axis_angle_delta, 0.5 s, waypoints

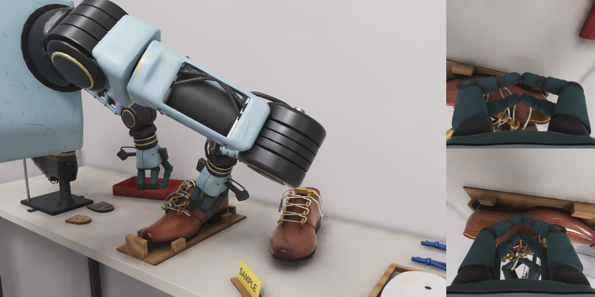R 452 -89 83, 24 51 -83, -96 3 -26, 0, tips 19 -5 130, 19 8 130, -19 8 132, -19 -8 131. L 450 78 95, 25 1 -97, 89 39 23, 0, tips 19 8 108, 19 -7 109, -19 -8 108, -19 7 109. Base. Camera -231 -683 396, 77 61 -18, 62 -79 -2

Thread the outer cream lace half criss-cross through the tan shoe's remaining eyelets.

right position: 0.3 -0.3 0.0; rotation: -0.96 0.29 0.01 1.1; thumb: 0.0 0.2 -0.1; index: 0.0 -0.4 -0.1; middle: 0.0 -0.6 -0.2; ring: 0.0 0.6 -0.2
left position: -0.3 -0.4 1.5; rotation: 0.01 0.98 -0.22 10.2; gripper: 1.8; thumb: 0.0 0.9 0.1; index: 0.0 -1.0 0.1; middle: 0.0 -0.9 0.1; ring: 0.0 1.0 0.1
base: 0.0 0.0 0.0
